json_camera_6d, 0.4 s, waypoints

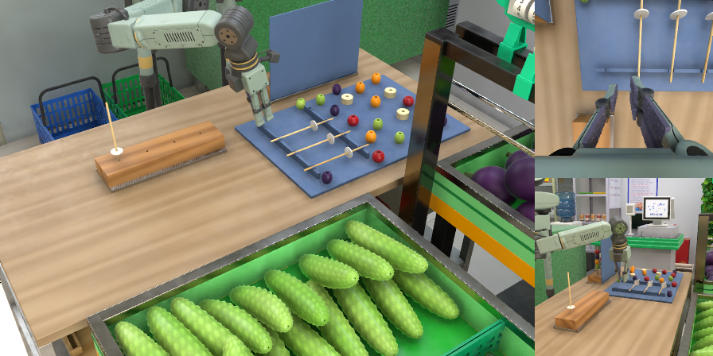R -18 -155 1570, 21 68 70, 54 51 -67, 20. Base. Camera 934, -1 -79 -61
{"arm": {"position": [-0.018, -0.155, 1.570], "rotation": [0.811, -0.522, 0.262, 0.544, 0.510, -0.666], "gripper": 0.020}, "base": [0.000, 0.000, 0.000]}

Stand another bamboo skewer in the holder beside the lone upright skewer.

{"arm": {"position": [0.087, -0.162, 1.602], "rotation": [0.728, -0.682, 0.064, 0.540, 0.513, -0.667], "gripper": 0.020}, "base": [0.000, 0.000, 0.000]}
